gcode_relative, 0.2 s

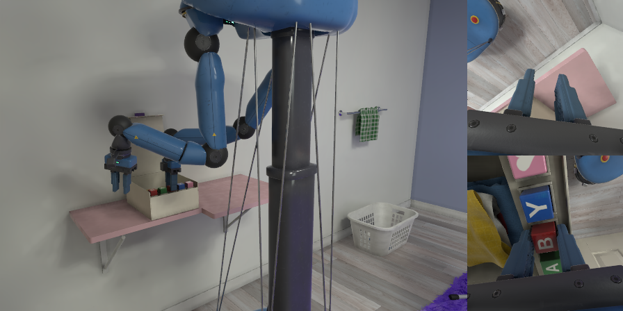R 439 173 118, 0 5 -100, -100 3 0, 34. L 264 456 211, 19 0 -98, 75 64 15, 30. Base. Camera -844 839 556, 76 -61 -21, -63 -78 -1

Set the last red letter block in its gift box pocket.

T1 G91 G1 X-0.6 Y-0.6 Z-0.2 A0.0 B0.0 C0.0 S43.8
